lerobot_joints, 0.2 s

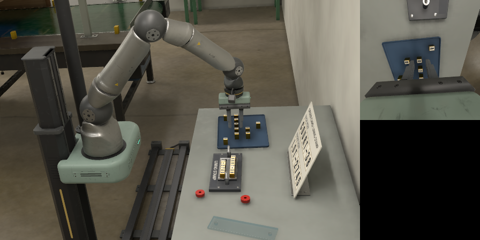R joints 14 34 37 107 -27 48 125, 517 123 72, 0 -1 -100, -100 -3 1, 30. Torso joints 463. Base. Camera 596 -1552 977, -15 87 -46, 99 12 -9
{"j1.pos": 14.4, "j2.pos": 34.0, "j3.pos": 37.4, "j4.pos": 107.2, "j5.pos": -27.3, "j6.pos": 48.4, "j7.pos": 125.2, "grip.pos": 27, "t1.pos": 462.9, "forward.pos": 0.0, "left.pos": 0.0, "turn_left.pos": 0.0}

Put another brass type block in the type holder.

{"j1.pos": 11.8, "j2.pos": 36.1, "j3.pos": 36.1, "j4.pos": 106.7, "j5.pos": -28.6, "j6.pos": 46.4, "j7.pos": 126.9, "grip.pos": 27, "t1.pos": 463.0, "forward.pos": 0.0, "left.pos": 0.2, "turn_left.pos": 0.0}
